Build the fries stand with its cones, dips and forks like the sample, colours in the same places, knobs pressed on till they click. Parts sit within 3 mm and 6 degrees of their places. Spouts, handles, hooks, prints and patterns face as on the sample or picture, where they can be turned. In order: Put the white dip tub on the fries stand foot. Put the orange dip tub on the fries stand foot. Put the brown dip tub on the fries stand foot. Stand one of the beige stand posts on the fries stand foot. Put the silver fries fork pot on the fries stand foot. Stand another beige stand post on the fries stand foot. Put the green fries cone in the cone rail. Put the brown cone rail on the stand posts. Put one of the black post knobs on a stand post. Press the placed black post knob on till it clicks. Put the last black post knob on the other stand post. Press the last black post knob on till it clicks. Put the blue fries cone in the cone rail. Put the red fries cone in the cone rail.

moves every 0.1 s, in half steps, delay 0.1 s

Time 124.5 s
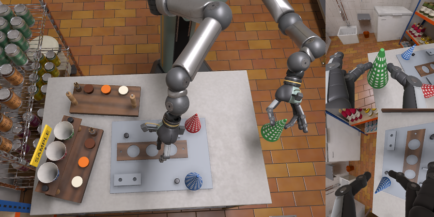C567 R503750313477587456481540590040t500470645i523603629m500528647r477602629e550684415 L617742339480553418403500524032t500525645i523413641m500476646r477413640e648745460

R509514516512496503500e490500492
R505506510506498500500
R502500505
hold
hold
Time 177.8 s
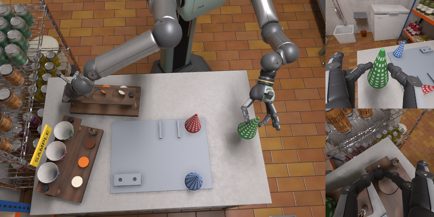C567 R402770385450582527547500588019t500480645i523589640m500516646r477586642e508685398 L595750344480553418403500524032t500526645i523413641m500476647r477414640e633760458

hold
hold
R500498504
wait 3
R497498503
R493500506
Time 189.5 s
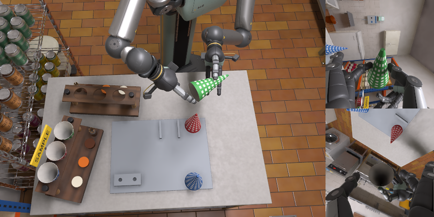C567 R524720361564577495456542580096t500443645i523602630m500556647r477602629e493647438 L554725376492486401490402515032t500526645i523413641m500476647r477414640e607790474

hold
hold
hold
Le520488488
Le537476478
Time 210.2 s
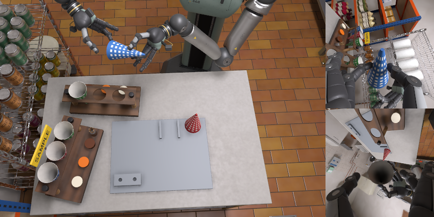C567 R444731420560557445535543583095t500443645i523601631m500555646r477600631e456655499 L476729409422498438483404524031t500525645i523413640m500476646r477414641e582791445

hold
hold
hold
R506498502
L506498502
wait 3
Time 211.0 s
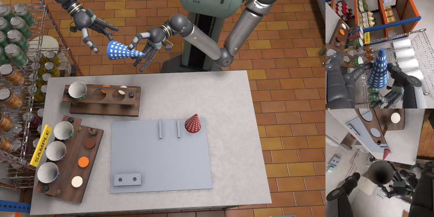C567 R444731420560557445535543583095t500443645i523601631m500555646r477600631e456655499 L476729409422498438483404524031t500525645i523413640m500476646r477414641e582791445

Le503494488
Le510484469
Le515476456
Le512478464
hold
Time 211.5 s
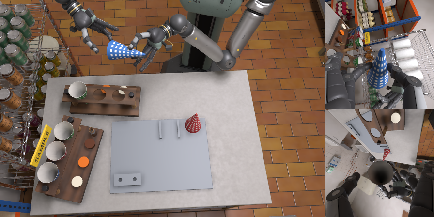C567 R444731420560557445535543583095t500443645i523601631m500555646r477600631e456655499 L476729409422498438483404524031t500525645i523413640m500476646r477414641e585787437

hold
hold
B500501503
B499505514
B499510530
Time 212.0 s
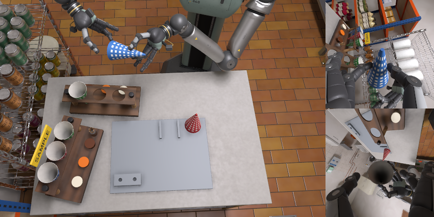C567 R445731419561557446534543584095t500443645i523601631m500555646r477600631e457655497 L478729408423498436483404523031t500525645i523413640m500476646r477414641e587787437

B498515544
B497520556
B497523564
B497524571
B496524571
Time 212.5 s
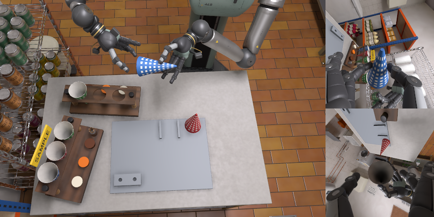C567 R482731394572557460515543589095t500443645i523601631m500555646r477600631e476655474 L516729391439498421478404519031t500525645i523413640m500476646r477414641e615787443

B496522566
B496521561
B497517551
B498513539
B499508525
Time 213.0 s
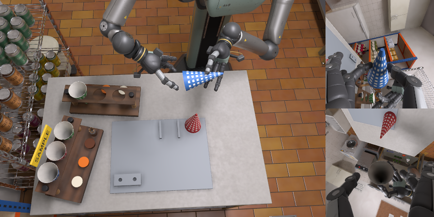C567 R521730379578558476496543590095t500443645i523601631m500555646r477600631e497655455 L555728383456498410475404514031t500525645i523413640m500476646r477414641e640787455

hold
hold
L497498503
hold
L507498503499498502500
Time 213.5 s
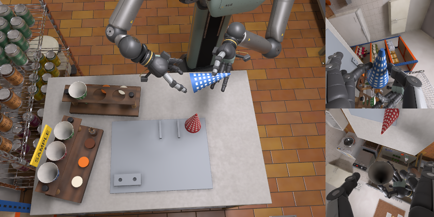C567 R522731378579557477495543590095t500443645i523601631m500555646r477600631e499655454 L556729383458498409474404514031t500525645i523413640m500476646r477414641e642787456

hold
hold
hold
R501498503
R509500504496502499500
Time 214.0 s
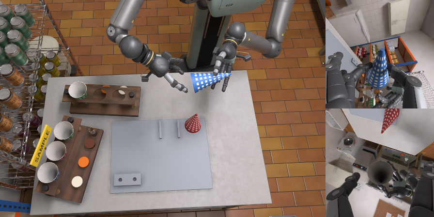C567 R523731378579557477494543590095t500443645i523601631m500555646r477600631e499655454 L557729383458498409475404514031t500525645i523413640m500476646r477414641e642787456

R517504505492504499500
R528506506488506497500
R534508507484508496500
R535508505488506497500
R535504505492504499500
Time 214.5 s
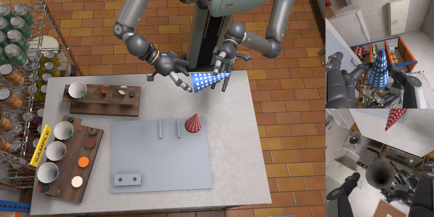C567 R530733379579553468500552585095t500443645i523601631m500555646r477600631e505652455 L557729383459498409475404514031t500525645i523413640m500476646r477414641e642787456

R533502502 L501498503
R529498503
R522498504
R514498503
R507498503
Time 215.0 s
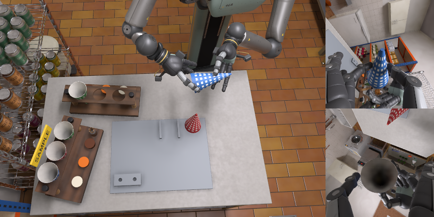C567 R536733379578552466501554584095t500443645i523601631m500555646r477600631e510650455 L557729383458498409475404514031t500525645i523413640m500476646r477414641e642787456

hold
Rt500504500i500502498m500498500r500502498
Rt500507500m500494500
Rt500510500m500491500
Rt500510500m500489500r500503497
Rm500489500
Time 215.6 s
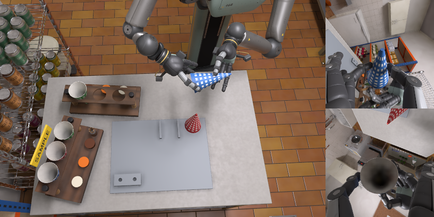C567 R537733379578552466501553585078t500451645i523600632m500547646r477599632e510650455 L557729383458498409475404514031t500525645i523413640m500476646r477414641e642787456

Rt500505500m500488500
Rt500505499m500495500
Rt500495500m500499500
Rt500499500i500501499m500495500r500502498
Ri500498501m500493499r500499501
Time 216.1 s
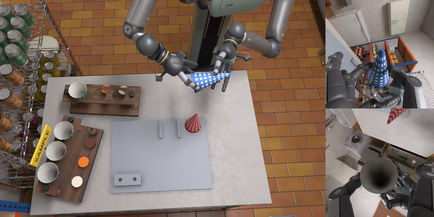C567 R537733379578552466501553585071t500452645i523600632m500540647r477599633e510650455 L557729383458498409475404514031t500525645i523413640m500476646r477414641e642787456

Rt500503500i500497503m500491499r500498502
Rt500505500i500497502r500497502
Ri500498501r500497502
Ri500498501
Ri500495503m500493500r500496503
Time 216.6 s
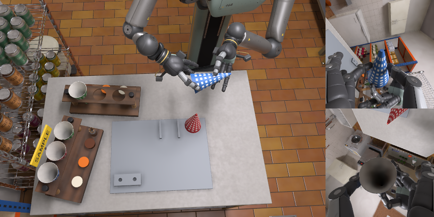C567 R537733379578552466501553585068t500453645i523594636m500538646r477594636e510650455 L557729383458498409475404514031t500525645i523413640m500477646r477414641e642787456

Ri500494504r500495503
Ri500494504
R503496503
R504496501r500497502
hold
hold
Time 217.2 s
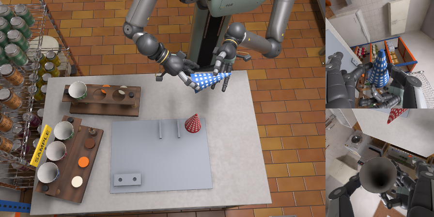C567 R537733378578552466501553585066t500453645i523587640m500537647r477588640e510650455 L557729383458498409475404514029t500525645i523413640m500478646r477414641e642787456

Rt500505500i500499500m500493499 Lt500495499i500501501
Rt500506499 Lt500495499
Rm500494499 Lt500498500m500502500
Lt500501500i500500499m500499500
Rm500493499 Li500499499
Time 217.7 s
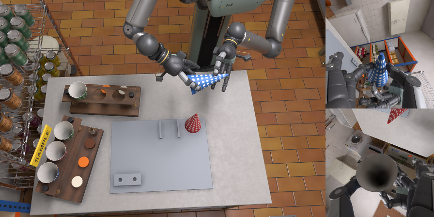C567 R537733378578552466501553585060t500456645i523586641m500534646r477587641e510650455 L557729383458498409475404514026t500523645i523413641m500479646r477414641e642787456

Rt500504500 Lt500502500
Lt500502500m500499500
Lt500502500
Lt500505500i500499500m500495500r500499499
Lt500508500i500492495m500491500r500492495
Li500490493r500489492
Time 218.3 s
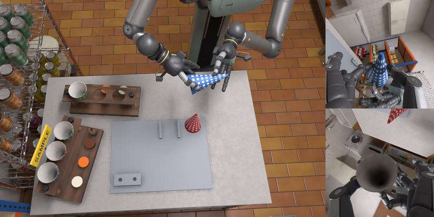C567 R537733378578552466501553585060t500456645i523586640m500534646r477587641e510650455 L557729383458498409475404514033t500527645i523411639m500476646r477413640e642787456

Li500489492m500494500r500489492
Lt500503500i500492494r500491493
Li500495496
Lr500496497
Li500499499
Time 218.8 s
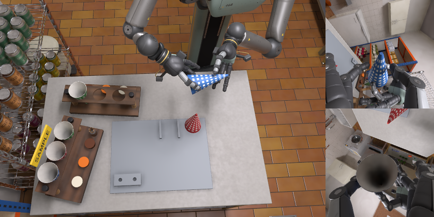C567 R537733378578552466501553585060t500456645i523586640m500534646r477587641e510650455 L557729383458498409475404514047t500533645i523398630m500469646r477398630e642787456

Li500499499
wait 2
R497498503 L506498507e495506507
R487500501 L510496513e492514514
R468502500499500504500 L518494520e491518522
R448504501497500507500 L527494525e502516518
R434500504497500518500 L533494532e516510508
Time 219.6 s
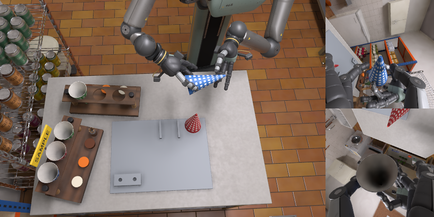C567 R531734378577553466500554584060t500456645i523586640m500534646r477587641e507651454 L560728385458498409475404514047t500533645i523398629m500469646r477398629e641790459

R433494506497502525500 L534496533501500498500
R459492506497502518500e495492519 L525496523
Re475498525
R497500503499500502500e471502525 Lt500501500m500499500
R477496504497500514500e489494528 L495502496501504492500t500503500m500496500
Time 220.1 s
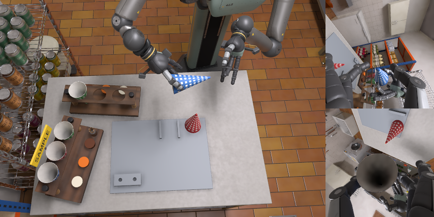C567 R520734379570562464493555583060t500456645i523586640m500534646r477587641e504650460 L565728390458498409474404514047t500533645i523398629m500468646r477398629e644791460

R454488508495500528500e523482524 L493506491502506484500e499508508
R448484512494502536500 L486516480501508475500e475518525
R451484511494502538500 L475526471503512469500
R451486509495502539500 L469532469502514467500e464510520
R448488507495502541500 L470538471503514465500t500501500e478502506
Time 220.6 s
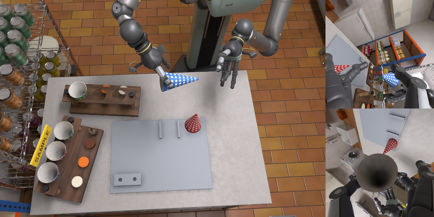C567 R507731380550577461479555581060t500456645i523586640m500534646r477587641e517644465 L560732384452510413456411514053t500536645i523398629m500465646r477398629e639793464

R454490508495500539500 L476540478501514464500e491494494
R456488509495500539500 L481538482500514466500e495492491
R458488509494502538500 L486536486500514466500e488492493
R458490509493502540500 L485538488499514463500e487490490
R458492507495502539500 L487540489497514464500e490488487
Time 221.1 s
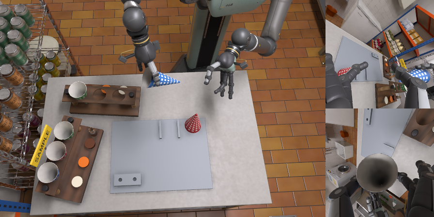C567 R493729382518588457461547579060t500456645i523586640m500534646r477587641e537643463 L554744378449527419431431521054t500536645i523398629m500465646r477398629e637791461

R457492507495502539500 L487542489497514464500e492488488
R456494509495502539500 L488542491497514464500e491488490
R456496509495502539500 L490542494496514466500
R456498509495502539500 L493544495496514466500
R454500508495502539500 L493548495494512466500
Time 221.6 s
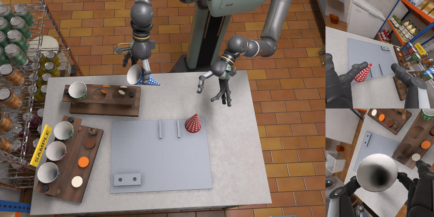C567 R480728383485587453447533578060t500456645i523586640m500534646r477587641e554647458 L551756374450541424415458532054t500536645i523398629m500465646r477398629e636788458

R451502509495502539500 L493552495492512465500
R451508509495502539500e533522481 L496554494492512465500
R450516508495502539500e517512489 L494558498492514467500
R450524508496502537500e503508486 L496560500492512471500
R453540510496502537500e503520465 L497550501494510476500
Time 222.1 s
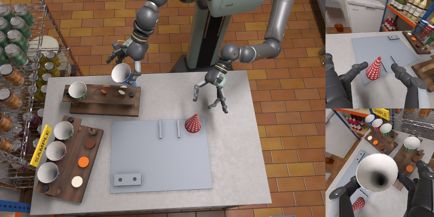C567 R465731385455574451439514578060t500456645i523586640m500534646r477587641e561651454 L549772373457551426411490545054t500536645i523398629m500465646r477398629e643784453

R458558507495502535500e509538439 L500538500496506483500
R473574504496502526500e507550428 L502520501
R483584504497502518500e501554425 L502506501
R493586506498500510500e495554431 L501498503500502500500
R498582506e490550438
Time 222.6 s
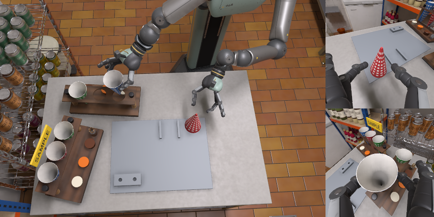C567 R456749386437560450438500578060t500456645i523586640m500534646r477587641e561663437 L549780372459553426412500548054t500536645i523398629m500465646r477398629e646783452

R500564504499500502500e490540453
R503542503
R503520503
hold
hold
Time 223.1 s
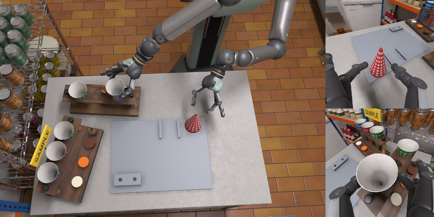C567 R456762386437559450438500578060t500456645i523586640m500534646r477587641e559669430 L549779372459553426413500549054t500536645i523398629m500465646r477398629e645783452

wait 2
L501498503
hold
R503498503500506500500
R503500503500512500500
R504502501500520500500
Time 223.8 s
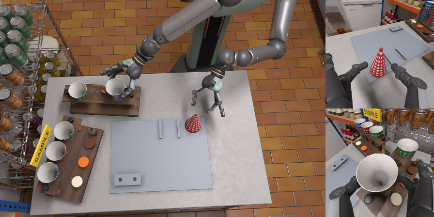C567 R455762386435559452440500580060t500456645i523586640m500534646r477587641e562671429 L549779372459553426413500548054t500536645i523398629m500465646r477398629e645783452

R504504500497528501500
R506506500497534501500e540536490
R506506502499538502500
R504506501499538502500
R504508501499538502500
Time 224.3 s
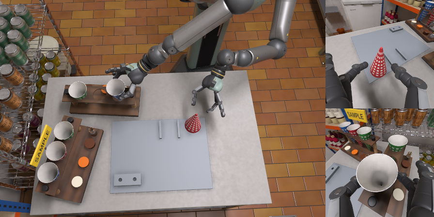C567 R456764386424558472466500594060t500456645i523586640m500534646r477587641e571679427 L549779372459553426413500548054t500536645i523398629m500465646r477398629e646783452

R504508501497538501500e504524489
R504506501497538501500
R504506501500536500500
R504506501500534500500
R501504503499528502500
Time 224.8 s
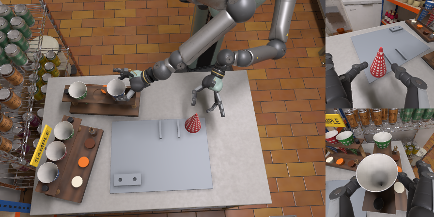C567 R457767387418557499500502600060t500456645i523586640m500534646r477587641e571685424 L549779372459553426413500548054t500536645i523398629m500465646r477398629e645783452

R501500503499518502500
R501498503500508500500
hold
hold
hold
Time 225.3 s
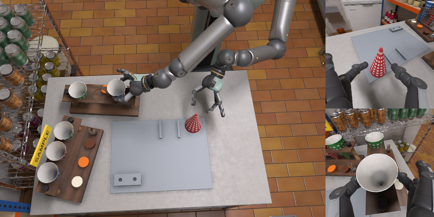C567 R457767387418557509512502599060t500456645i523586640m500534646r477587641e570686422 L549779372459553426413500548054t500536645i523398629m500465646r477398629e645783452

R502502501500504500500
R500510500499506502500
R499518502497506501500
R501524503498506499500
R502526501500504500500
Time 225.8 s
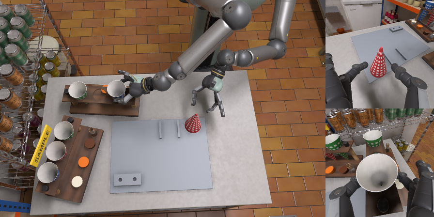C567 R456771387419557512516503599060t500456645i523586640m500534646r477587641e569689420 L549779372459553426413500548054t500536645i523398629m500465646r477398629e645783452

R501526503e490514487
R503520503
R501514503
R501510503
R501504503
